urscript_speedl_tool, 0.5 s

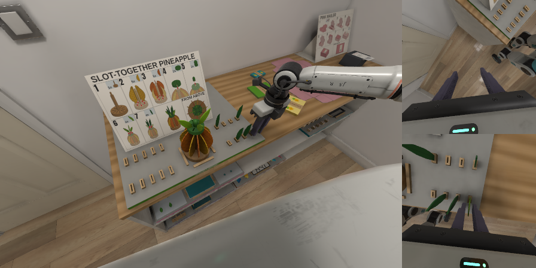R 238 473 387, -2 100 4, 88 0 47, 20. L -553 199 99, 0 100 0, 96 0 -29, 70. Base. Head -18 52. Camera 532, 0 79 62, 100 0 0

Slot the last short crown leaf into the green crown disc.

speedl(in_tool([0.000, 0.000, 0.000, 0.00, 0.00, 0.00]), a=5) # right
rq_move(255) # right
speedl(in_tool([0.000, 0.000, 0.000, 0.00, 0.00, 0.00]), a=5) # left
rq_move(116) # left
set_base([0.000, 0.000, 0.000])
set_head([0.00, 0.00])
